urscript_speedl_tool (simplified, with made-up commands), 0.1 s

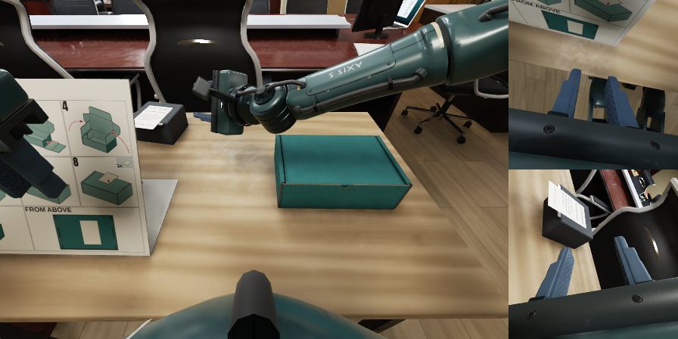R -117 224 448, -72 26 65, 9 -88 46, 50. L -246 182 164, 0 100 8, 100 0 -1, 30. Base. Head 0 44. Camera 395, 0 69 72, 100 0 0

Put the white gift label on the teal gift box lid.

right: speedl(in_tool([0.000, 0.000, 0.000, 0.00, 0.00, 0.00]), a=5)
right: rq_move(139)
left: speedl(in_tool([0.000, 0.000, 0.000, 0.00, 0.00, 0.00]), a=5)
left: rq_move(185)
set_base([0.015, 0.124, 0.00])
set_head([0.00, 0.00])
